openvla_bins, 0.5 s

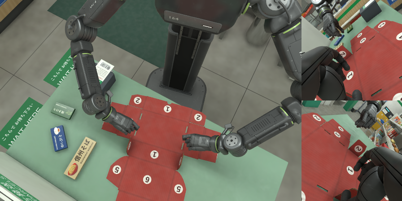R -91 112 1009, 15 45 88, 90 31 -30, 25, tips 14 13 90, 13 66 91, 6 37 62, -9 33 56, -18 33 50. L 168 172 988, -23 31 92, 95 28 14, 26, tips 13 -13 90, 13 -66 91, 5 -37 63, -9 -34 56, -18 -33 50. Base. Camera 1080, 1 -37 -93

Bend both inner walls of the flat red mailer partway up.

65 100 181 131 122 132 80 128 128 128 128 128 128 128 128 128 128 128 128 128 128 128 203 148 165 122 142 120 80 128 128 128 128 128 128 128 128 128 128 128 128 128 128 128 128 128 128
